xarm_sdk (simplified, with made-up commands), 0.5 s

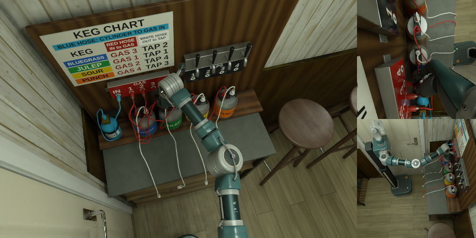R 785 -182 1128, 69 47 -56, -37 -44 -82, 0, tips 7 37 123, 23 47 125, 7 55 128, -10 40 64, -22 39 58. Base. Camera 227 -66 2057, 39 -16 -91, -37 -93 0
arm.set_servo_cartesian([785.2, -181.9, 1127.7, -124.1, -7.5, -50.8])
arm.set_gripper_position(0)
arm.move_thumb(6.6, 37.2, 122.8)
arm.move_index(23.3, 47.1, 124.6)
arm.move_middle(6.5, 54.5, 127.7)
arm.move_ring(-9.8, 40.4, 64.1)
arm.move_little(-21.5, 39.0, 57.7)
base.move(0.0, 0.0, 0.0)

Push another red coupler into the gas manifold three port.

arm.set_servo_cartesian([787.2, -180.3, 1125.3, -123.9, -7.7, -51.2])
arm.set_gripper_position(5)
arm.move_thumb(16.0, 51.8, 119.6)
arm.move_index(21.8, 43.0, 123.1)
arm.move_middle(5.5, 39.7, 121.3)
arm.move_ring(-9.8, 41.1, 59.2)
arm.move_little(-21.0, 40.8, 53.2)
base.move(0.2, 0.0, 0.0)
